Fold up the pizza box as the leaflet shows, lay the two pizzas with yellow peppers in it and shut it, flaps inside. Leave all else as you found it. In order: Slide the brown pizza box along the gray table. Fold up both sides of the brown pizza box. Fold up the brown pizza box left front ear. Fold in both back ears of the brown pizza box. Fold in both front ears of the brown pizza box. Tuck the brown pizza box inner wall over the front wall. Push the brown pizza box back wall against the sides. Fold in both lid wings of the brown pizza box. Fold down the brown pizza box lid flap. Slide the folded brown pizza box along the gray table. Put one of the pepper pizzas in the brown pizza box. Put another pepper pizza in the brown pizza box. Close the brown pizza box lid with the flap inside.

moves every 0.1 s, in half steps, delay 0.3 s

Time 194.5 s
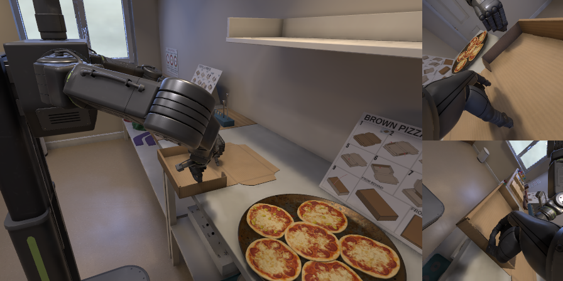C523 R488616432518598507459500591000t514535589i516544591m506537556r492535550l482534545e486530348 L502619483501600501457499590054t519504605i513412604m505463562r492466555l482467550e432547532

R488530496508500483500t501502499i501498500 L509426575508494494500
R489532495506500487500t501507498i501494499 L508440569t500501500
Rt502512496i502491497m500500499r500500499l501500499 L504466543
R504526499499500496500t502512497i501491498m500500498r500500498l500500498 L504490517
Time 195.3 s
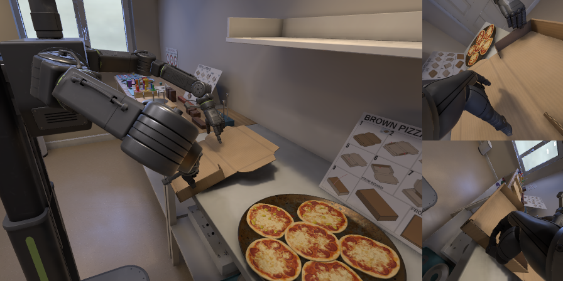C523 R484619431532593515459500591000t514534587i517543588m506537556r492535549l482534545e481538342 L503602497509599512450494587061t513511603i513411604m505463562r492466555l482467550e427533541

hold
R512524499m500500499 L504502502
L507504503
Rl500500499 L508504502
hold
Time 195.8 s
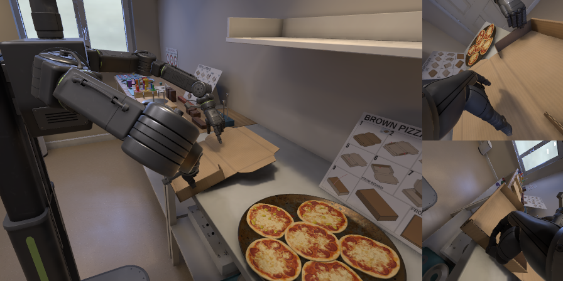C523 R484619431532593515459500591000t514534587i517543588m506538553r492536547l481535543e481539342 L504602497509599513450494587061t513511603i513411604m505463562r492466555l482467550e427533541

hold
hold
R512522499t502512496 L507482543t500497501i500502501e492490510
R512516499t501506501i500497501m500500501r500500501l500500501 L511464586t500492501i500507502e482486519
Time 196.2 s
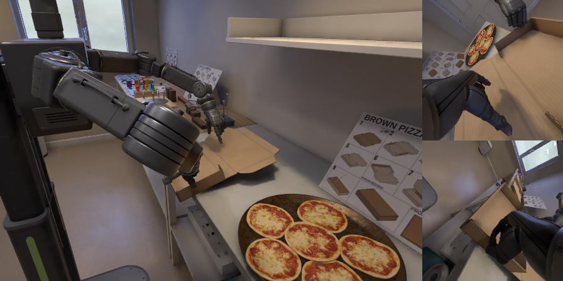C523 R484619431532593515459500591000t514534587i517543588m506537553r492536547l481535543e481539342 L504602497509599512450494587061t513511603i513411604m505463562r492466555l482467550e427533540

R512484499t499491505i498512504m500500505r500499503l501498504 L512458619t500489497i500512497
R514448500t497479505i496523504m500499508r500498507l501497505e501464494 L507468620t500488492i500512493
R534418511496504501500t498476504i497525503m500499505r500499504l500499504 L505484590503498501500t499489487i500509489
R552404521492508503500t499482500i498518500m499500505l500500502 L499494556504496499500t500490492i500507493
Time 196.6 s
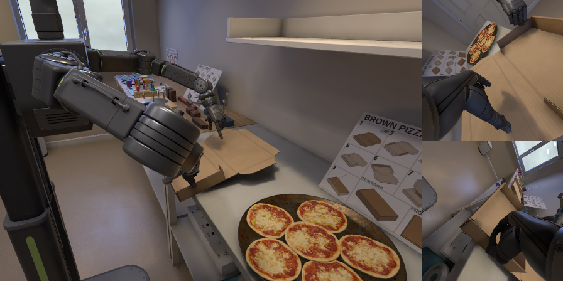C523 R485619431532594514459500591000t514534588i516544588m506537554r492536548l481535544e481538342 L506598508509599512450494587050t513503604i512418606m505463562r492466555l482467550e425532543

R575414530491512504500t500491499r500500502l500500501 L497500531507496500500t500487498i501513498m500500498r500500499l500500499
R592430537489512505500r500499503l500500501 L499504524507494500500t500499498i500502496m501500500r499500500l501500500
R605448543489512505500l500500501 L504508524509494499500t500495499i501506498m500500499r500500499l500500499
R612462546489512505500m500500501l501500502 L504508524507494500500t501486496i502513496m500500498r500500498l500500498
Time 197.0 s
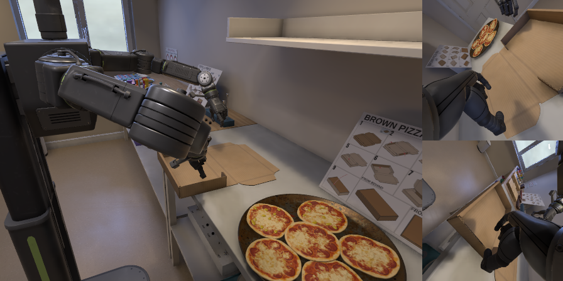C523 R492607433532594511462502592028t512511592i513568592m505537560r492534552l482533547e482531342 L507596520509599514449493586033t513491594i513429596m505463562r492466555l482467550e422532545

R615474546488512503500 L503508522507494500500t500503498i500497498m500500501r500500501l500500501
R616484545488512503500e539494584 L501506523507494500500t500498498i500502496m500500501r500499500l501500500
R616492545488512503500l500500501e536500594 L500506522509496499500t500508498i499491498m500500502r500500502l500500501
R619500546488514503500 L500506522507496500500t500506499i499494499
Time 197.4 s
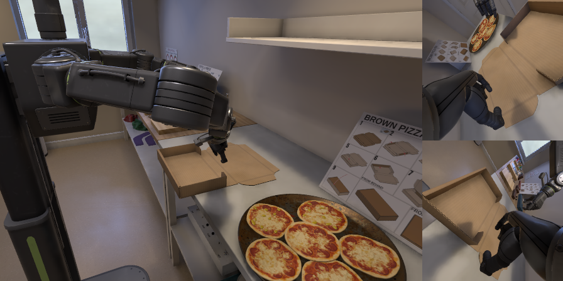C523 R513598441529596501469508595032t512509591i513570591m505537562r492533555l482533549e490524354 L508597525508598519446488583015t513480592i514441593m505463560r492466554l482467549e422531545

R619508546488514503500 L500506522507496500500
R611512544489512502500 L502506521507494500500
R575510530492508503500 L501504516
R538506513
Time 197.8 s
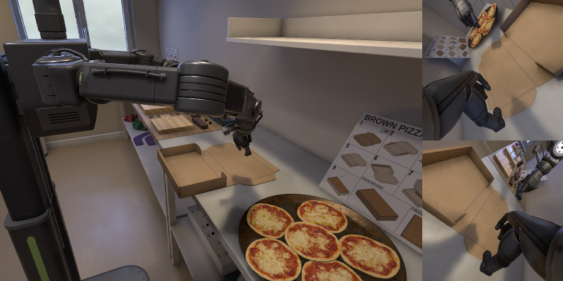C523 R533597448525596492476515596032t512509591i513570591m505537563r492533555l482533550e495525370 L508598529507597523444485581029t513489591i513431591m505463562r492467556l482467550e423531544

R510502501499502498500
hold
hold
hold
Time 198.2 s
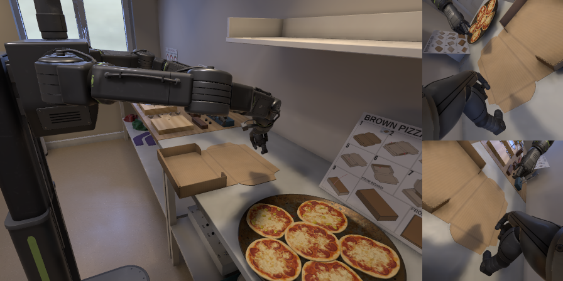C523 R543598452523597487479518596032t512509591i513570591m505537563r492533555l482533550e497529380 L509599532507597525442483580031t513491591i513430591m505463562r492467556l482467550e423531544

R497502499
L496500498
L492498496
hold
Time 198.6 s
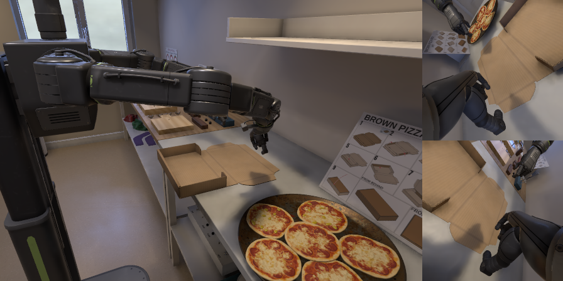C523 R543598452524596488479517596032t512509591i513570591m505537563r492533555l482533550e497529380 L509599531507596525442483580031t513491591i513430591m505463562r492467556l482467550e423531544

hold
hold
hold
R497502499 L499502498
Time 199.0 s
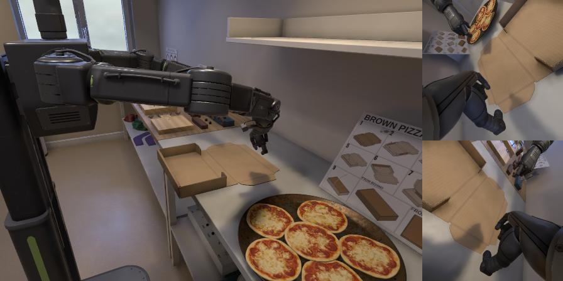C523 R543599452524596488479518596032t512509591i513570591m505537563r492533555l482533550e497529380 L508599531507596526442483580031t513491591i513430591m505463562r492467556l482467550e422531545

R497512499e500512507 L497512499e507514496
R497530499e500528507 L497530499e507530496
R499548498e500548507 L497548499e507548496
R499560498e500560507 L499560498e507560496
R497562499e499564506 L499562498e505564497
R497554499e501560504 L497554499e503560498
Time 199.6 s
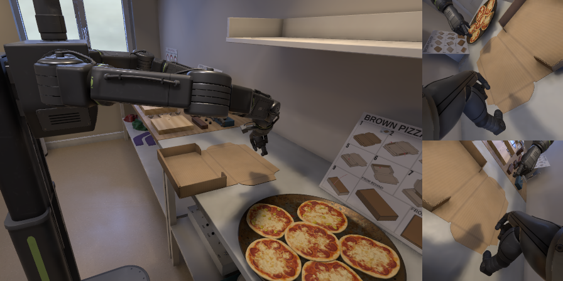C523 R543602452524596488479518596032t512509591i513570591m505537563r492533555l482533550e497533380 L508602531507596525442483580031t513491591i513430591m505463562r492467556l482467550e423535544

R497536499e499546503 L497536499e502546499
hold
hold
R496500498
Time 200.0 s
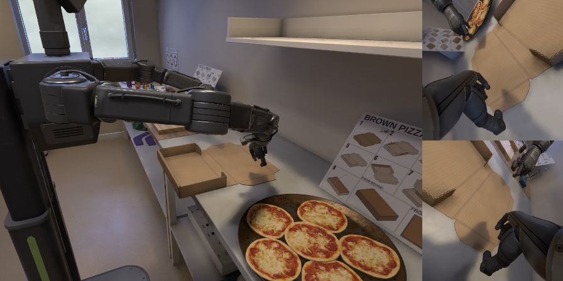C523 R543611452524596488479518596032t512509591i513570591m505537563r492533555l482533550e497540380 L508612531507596525442483580031t513491591i513430591m505463562r492467556l482467550e423543544

L496500498
hold
hold
R461482485503496498500t500503499i500495500 L494488466493504504500t501504504i500496505
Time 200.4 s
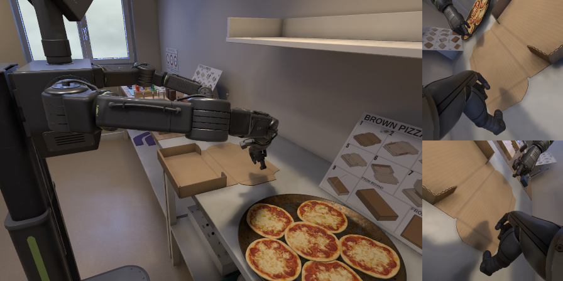C523 R543613452524596488479517596032t512509591i513570591m505537563r492533555l482533550e497543380 L508614531507596525442483580031t513491591i513430591m505463562r492467556l482467550e422545545

R425468470507492496500t501509499i501490500 L491478432487506509500t500508510i500490512
R395456457511488495500t501511499i501488500 L488470405483508514500t499512513i500485513
R384458452514488496500t501507500i500497500e473466398 L486474396481510515500t498516509i500488508
R381466451514488496500t501506498i501496498m500500499r500501499l500500499 L486482396479510516500t500512503
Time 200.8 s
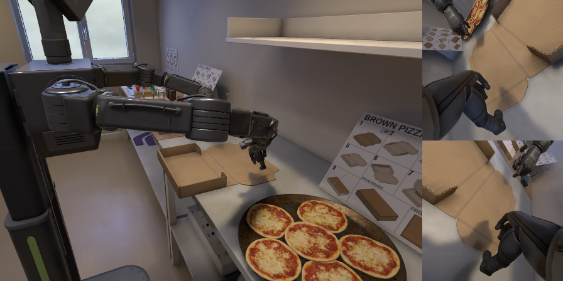C523 R540613451524596488478517596029t513510591i513568591m505537563r492533555l482533550e496541374 L508613529506597523443484581034t514492593i513428594m505463562r492467556l482467550e423545544

R381474454512488497500t500496500i500498500m501500500r500501500l500500499 L486494396479510516500t500507499i500497499
R379484455512488497500t500498500l500499500 L486506399479508516500t500503499e535514470
R379492455512486497500t500501501i500498501l500500501 L486516399479510516500e533520466
R378508454512486497500 L488530402479510516500e534530461
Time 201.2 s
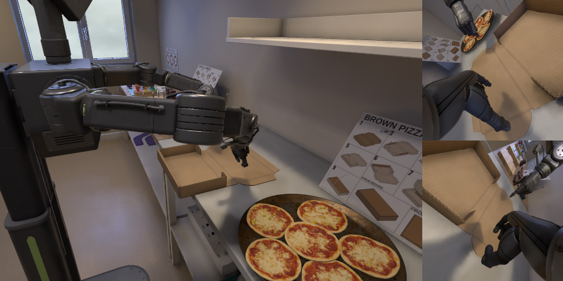C523 R524606445528596496473512596017t514519590i514561591m505537562r492533555l482533550e493536360 L506609513499599514448488585057t512508604i512413605m505463562r492467556l482467550e426545542

R381524454512486497500i500498500m499500500 L489542407480510513500e535544458
R386542458512488497500t501509497i502490496m499500498r500500499l500500498 L490556416480508513500e534554454
R397558465512488497500t501501500i500501500m499500500r500499500l500500499 L489564426481508515500
R428566478 L491564451
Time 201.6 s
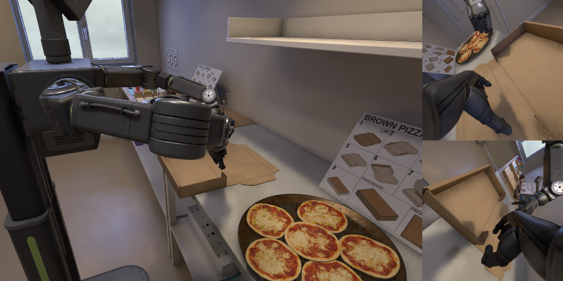C523 R504605437531595506466506594015t514520591i514557591m506537562r492534555l482533550e485536346 L504612495490599502454493589059t512510603i512414605m505463562r492467556l482467550e431548537

R462568489t500497501i499505502m500500501l500500501 L495558474
R486562497 L497548495
R494552502 L497538499499500498500
R497532502 L497524502i500497499
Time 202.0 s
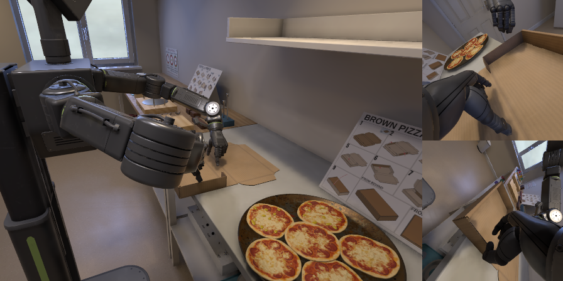C523 R487615431533593515460500592011t515523590i515556591m505537562r492533555l482533549e479544337 L502623481481598492459499591059t512510603i512414605m505463562r492467556l482467550e436558528

hold
Li500496499
Lt500498501i500496499
Li500496498
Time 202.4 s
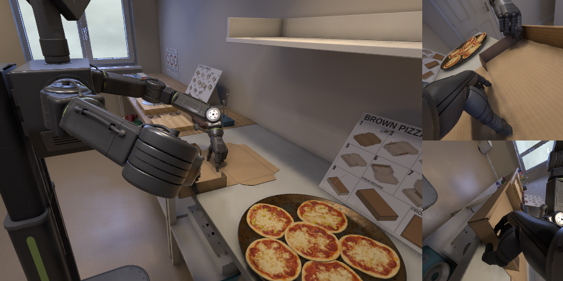C523 R485623431533593515459499591012t514522590i514557591m505537561r492533555l482533550e480546339 L502626480482598492459500591061t513512603i513414605m505463562r492467556l482467550e437560527

Rm500501503 Li500495498
Rm500501504 Li499495498
Rt500505500i500495500m500500503 Lt498497500
R502504499 Li499495498
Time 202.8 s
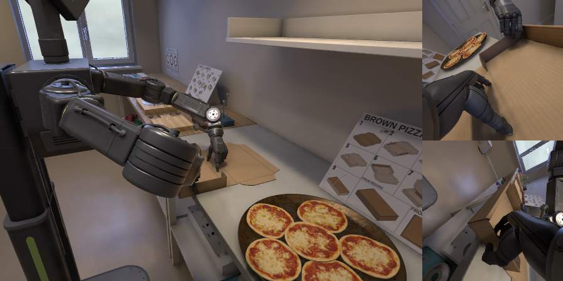C523 R485623431533593515459499591012t514522590i514557591m505537560r492533555l482533550e480547339 L502626481482598492459500591061t514511603i513413605m505463562r492467556l482467550e437560527

hold
Ri500495500 Lt498496501i499495498
Rt500501500i500495500
Rt500501500i501495500 L496524501498500501500t497496501i498496498
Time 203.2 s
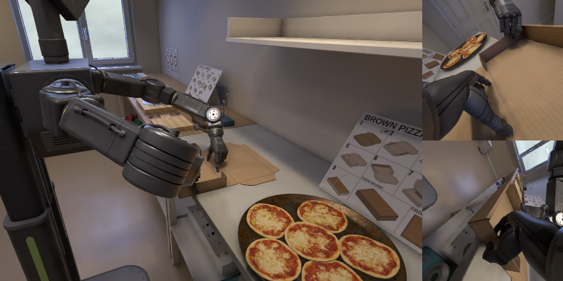C523 R485623431533593515460499591007t514526590i515553592m505537560r492533555l482533550e480547339 L502626481482598492459500591062t514512602i513411604m505463562r492467556l482467550e437560526

Rt500502500i501495500 Lt497494501
Rt500503500i501495500 Lt497493501
Rt500504500i500495500
Rt500504500i500499500 Lt497493501i498498499
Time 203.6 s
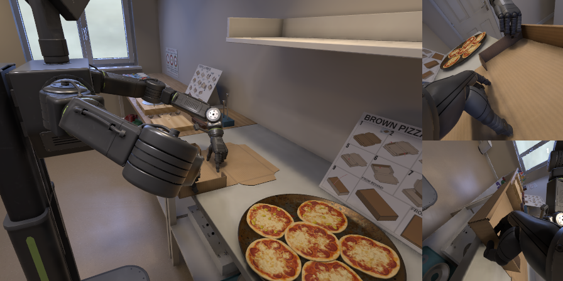C523 R485623431533593515460499591002t514527590i515548592m505536560r492533555l482533550e480547339 L502626481481598493459499591063t514512602i513410603m505463562r492467556l482467550e437560526

Rt500504500i500500499 Li498499499
Rt500504500 Lt496495501
Rt500504500 Li498500500
Rt501502498i501496498 Li498501500
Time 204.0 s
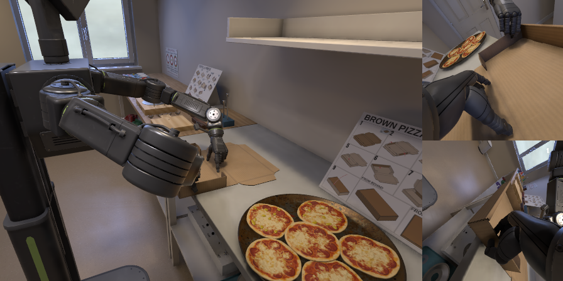C523 R485623431533593515460499591000t514532591i516546592m505536560r492533555l482533550e480547339 L502626481481598493459498591063t514511602i513409603m505463562r492467556l482467550e437560526

Rt502507495i502490495m500501500r500501498l501500498 Lt496494501
Rt502512491i503486491m500500498r500500497 Li499501500
Rt502513491i503486490m500500498
Rm500500498r500500498l501500498 Li499502501
R504496499498500504500m500500497r500500498
R510482501492500513500r500500498l500500498 Li499503501
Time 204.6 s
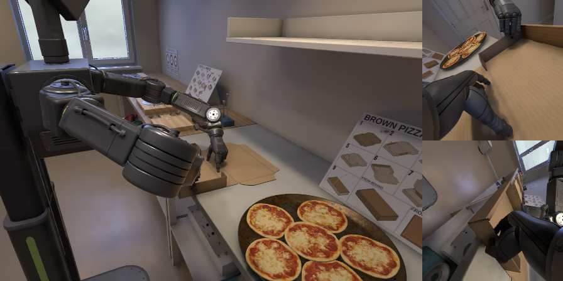C523 R485623431533593515459499591000t515533590i516545592m505537559r492534553l482533549e480547339 L502626481481598493459499591063t513512602i513409603m505463562r492467556l482467550e437560526

R517466503488500522500m500500498r500500498l500500498 Lt495494501i499503501
R524450508485500532500m500500498r500500498l500500498e519460521
R531442511482500538500e520470527 Li499504501
R537438516482500541500m500501498r499500498l500500498e524478532
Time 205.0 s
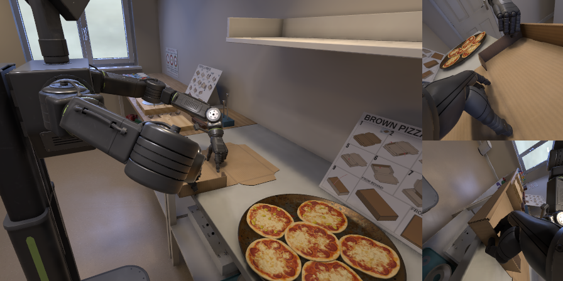C523 R486621431527596512459500591000t515533590i516545592m505537555r492533551l483533546e482544341 L502626481481598493459499591063t513512602i513409603m505463562r492467556l482467550e437560526

R542438520481500544500e527482540 Li500505501
R546440522481500544500e529484551
R552446523481500544500e534488562
R554452527483500543500 Li501507503
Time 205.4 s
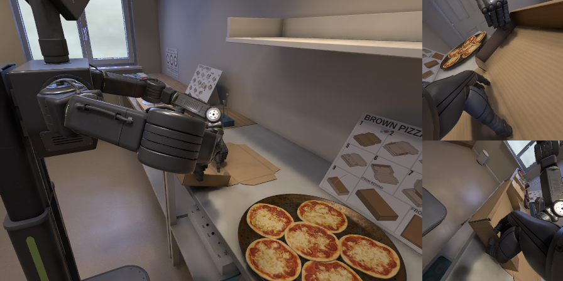C523 R490613432508600503460501591000t515533590i516545592m505537554r492533549l482533544e484540344 L502626481481598493459499591063t513512602i512409603m505463562r492467556l482467550e437560526

R554460527483500540500 Li501509503
R550468525487500535500 Li502511504
R539478520489500527500 Li502512503
Li502513504
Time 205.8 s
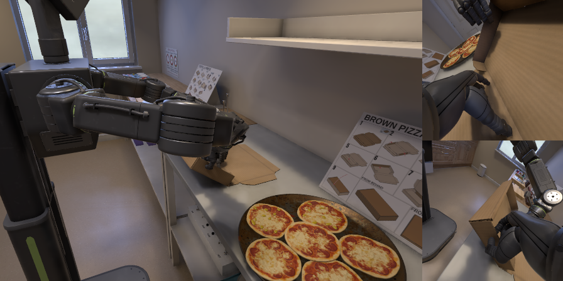C523 R497604436482598492459500591000t515533590i516545591m505538553r492533548l482533544e490538353 L502626481482598493459499591063t513512602i511409603m505463562r492467556l482467550e437560526

Lt495493501i503513504
Li503514504
Li503515504
hold
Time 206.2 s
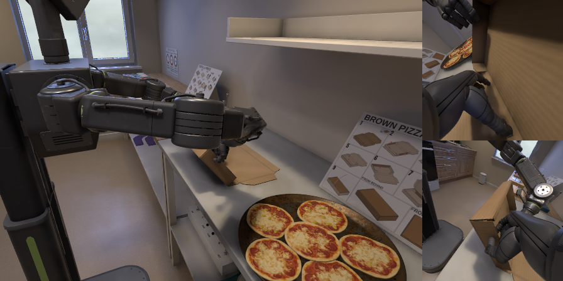C523 R502600438468594486459500591000t515533590i516545591m505538553r492533548l482533544e494539363 L502626480482598492459500591063t513513602i512410603m505463562r492467556l482467550e437560526

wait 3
R505498504 Lt494493500
R516494509497500507500
R526490514493500514500
R530490516492500517500
R523494513493500514500 Lt494492501
R506500506499500503500 Lt494492502
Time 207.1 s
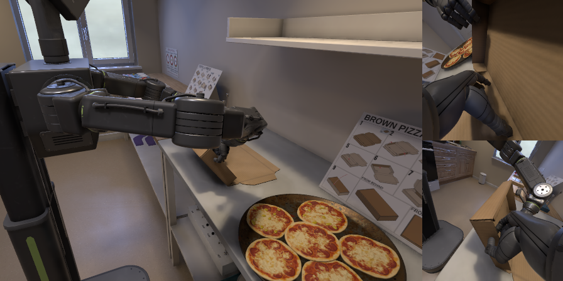C523 R503600438466593485459500591000t515533590i516545591m505538553r492533548l482533544e494539366 L502626481482598492458500591063t513513602i513411604m505463562r492467556l482467550e437560527

R488504496503500491500e496490479 Lt494491502
R468512485511500476500e484486443 Li502514503
R455520479514500467500e478484431
R448526477516500463500e472486422 Lt494491501
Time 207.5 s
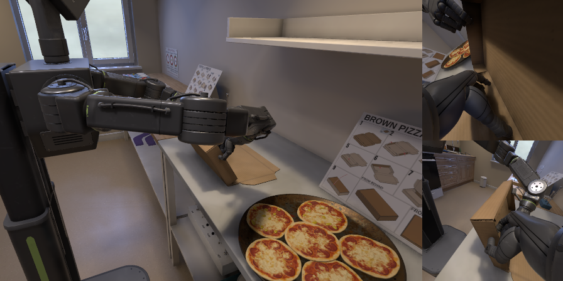C523 R506599440460590482459500591000t516533590i516545591m505538553r492533548l482533544e495540370 L503626481482598492458500591063t513513602i513411604m505463562r492467556l482467550e437560526

R448530477518500462500 L493522504
R452534479519500463500 L493518504t495492501
R453536480517500465500 L493512504
R457540483517500465500 L492502503
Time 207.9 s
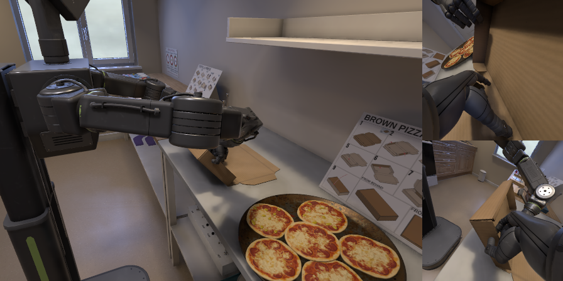C523 R500602437476596488460501591000t516533590i516545591m505538553r492533548l482533544e492538359 L502626480482598492458500591063t512513602i513411603m505463562r492467556l482467550e437560527

R460542483517500465500 L495488503500502500500
R464544485517500465500t500512493i502488493r500501499l500501499 L494462506509496492500t496494501e492460527
R465546487516498466500t499508496i501492496m500500499 L495432511517492482500t500498500
R466546489516498466500t499506497i501493497 L496406527518492473500t504503501i499495500
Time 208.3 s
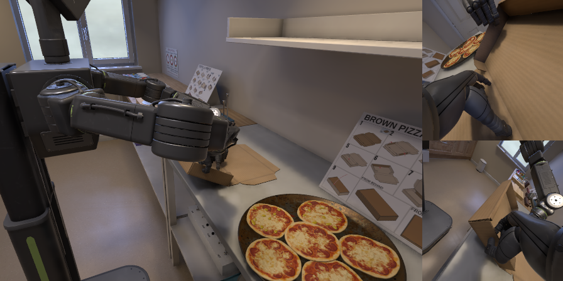C523 R492610433500600499460501592000t515533590i516545591m505538553r492533548l482533544e486538346 L502626481481598492459500591059t511510602i514414604m505463562r492467556l482467550e436560527

R469546489514498467500i500494497r500501499l500501500e481534474 L499400546517496472500t504504501i498489498
R476540492513500472500t500508495i499493495 L504406572515500471500t503504500i498489497
R485532496511500476500t501507496i501494496r500501500l500501500 L509420585514500474500t502502500i499493498
R492518498r500501500 L506448568509500482500e471472529
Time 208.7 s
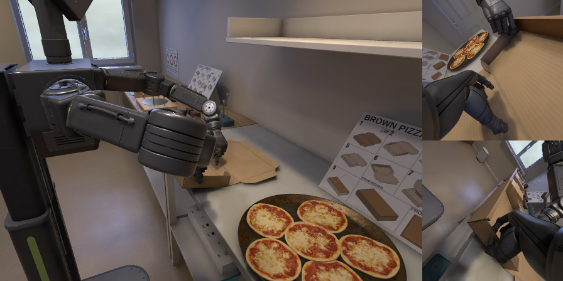C523 R489617432518598508460500592000t515533590i518544592m505538552r492534547l482534543e483540342 L502617483490599499456497590051t509506603i515423607m505463562r492467556l482467550e434551534

L501474538e487482513
Rr500501500
hold
Rt500509495i500492495
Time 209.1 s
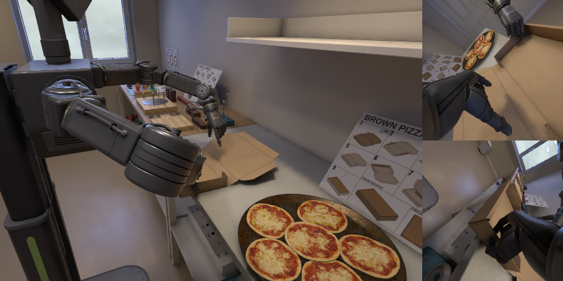C523 R486622431532594514460500592000t515533590i517544592m505538552r492535547l481535543e480546339 L504603495505600507454496589060t512511603i513413605m505463562r492467556l482467550e426542542

Rt500510494i500491494
Rt501512493i501489493
R497500502t501507496i501493496r500501499
Rt501506497i501494497
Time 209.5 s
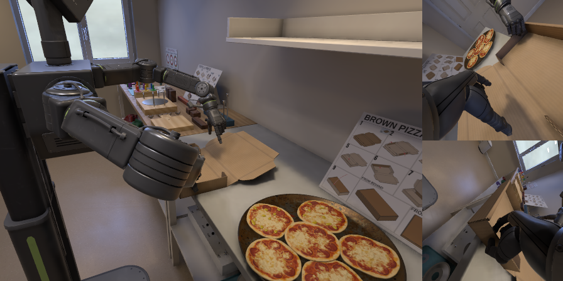C523 R486622431533593515460500592000t515533590i517544592m505538552r492536547l481535543e480547338 L504602497506600507455496589060t513511603i513412604m505463562r492467556l482467550e426541542

hold
Rt500508495i499493495
Rt500510494i499491494
Rt501511494i499490493
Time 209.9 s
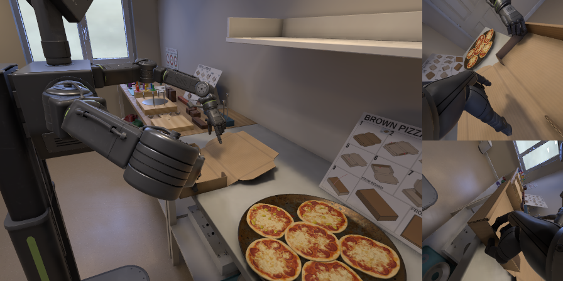C523 R486623431533593514460500592000t515532590i519544592m505538552r492537547l481535543e480547338 L504602497506600507455496589060t513511603i513412604m505463562r492467556l482467550e426541542

Rt501513492i498489492
Rt503514491i501488491
Rt502509495i501492495 L497494514502498499500t500492501i500504501
R497496502t501502499i501498499 L502480549507494496500t500489498i499509498
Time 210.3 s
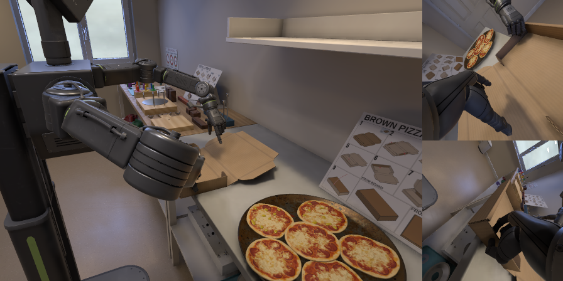C523 R486623431533593515460500592000t514533590i517544592m505538552r492537546l481535543e480547338 L504602497506600507455496589060t513511603i513412604m505463562r492467556l482467550e426541542

R497484502t500499500i500501500 L504470589510490493500t500486493i500512493
R496450501t499498500i499502500 L504474615508492494500t500487488i500510490
R505420504t500498500i500502500 L501488614506494498500t500491491i500508491e478502517
R530406513496504501500t500497500i500503500 L500504584504496499500t500490499i501510499m500500499r500500499l501500499e491504508
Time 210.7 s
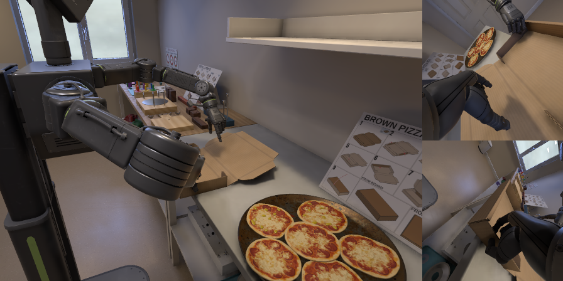C523 R486622431533593515460500591000t514532590i517545592m505538552r492537546l481535543e480547338 L505600503508599510452495588044t513500602i512422604m505463562r492467556l482467550e424540544

R562412524492508503500t500493501i499508500m500499502r500499501l500500501 L501514552507496500500t500500498i500501497m500501500r500499500l501500500
R588430535489512505500t500488501i498513500m500499505r500497503l500500503 L503520529507496500500t500496498i500504499m500500499r500500499
R604448541487514506500t499484501i497516499m500500506r500499504l501498503 L504522524509496499500t501487495i502513495m500500498r500500498l500500499
R612468546487512506500t499485501i497517499m500501506r500499506l501498505 L503522522507494500500t500503498i500499497m500500501r499500500l500500501
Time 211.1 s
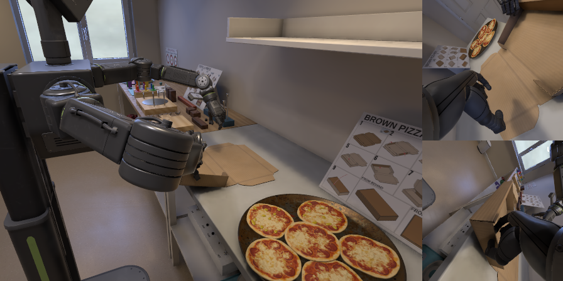C523 R489610432533594513461501592000t514530590i517547592m505538552r492537546l481535543e479542337 L505599519508599513449493586029t513489595i513432597m505463562r492467555l482467549e421540546

R615484546489512505500t499489500m500500505r500499505e548480583 L501522523507494500500t500499499i500501499m500500501r499500500l500500501
R615500546488512503500m500499504r500499504l500499503 L500522522507494500500t500505499i499495499r500500501
R616512545489514502500 L500522522507494500500t500505499i499495499
R616524545488514503500r500500502l500500501 L503520522507494500500
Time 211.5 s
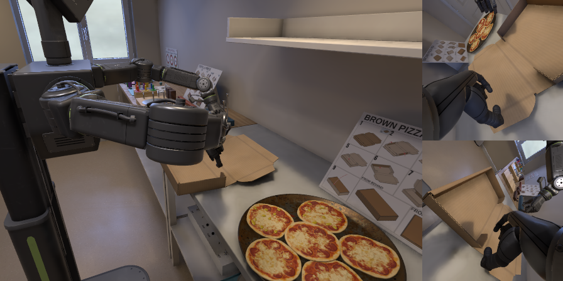C523 R507602439529596504467507594026t513513592i514566591m505538559r492535552l482533547e485537345 L506603523508598518447489584021t513485592i514437593m505464562r491466555l482467549e421541546

R615530544489514502500m500500501 L503520522509496499500
R612538543488512503500 L503520522509496499500
R599538537489512502500e522534605 L500518522507496500500
R564526525e514522579 L500512514504496499500
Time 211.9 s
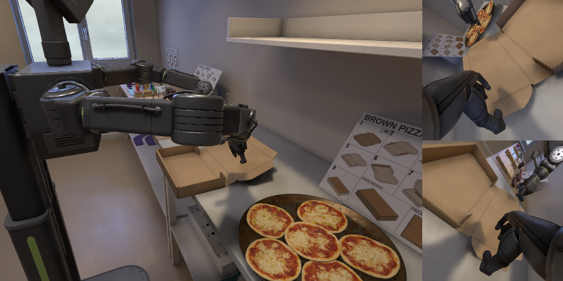C523 R529604447526596494475513596031t513509591i513570591m505536562r492534555l482533549e494538365 L507607528507597523444485581031t513491591i513430592m505464562r492466555l482467550e421543546

R531514511
L497498499
hold
hold
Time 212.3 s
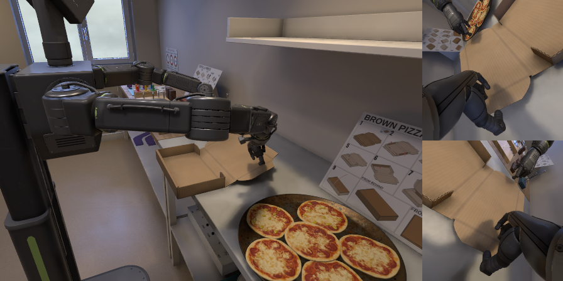C523 R543609453523597488479517596031t513509591i513570591m505536562r492534556l482533550e497541378 L508610531507596526442483580032t513491591i513430592m505464562r492466555l482467550e422543545

hold
hold
L499498498
R498498497
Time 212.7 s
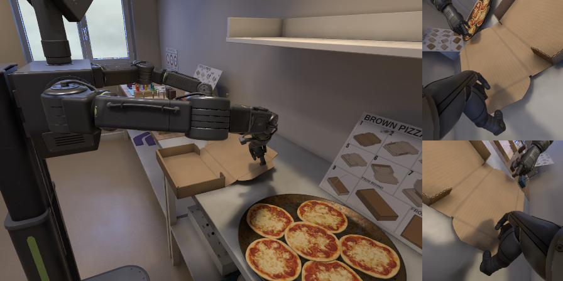C523 R543609452524596488480517596031t513509591i513570591m505536562r492534556l482533550e497542378 L508610531507596526442482580032t513491591i513430592m505464562r492466555l482467550e422543545

hold
hold
hold
R498506497514500500500 L497506499491500489500
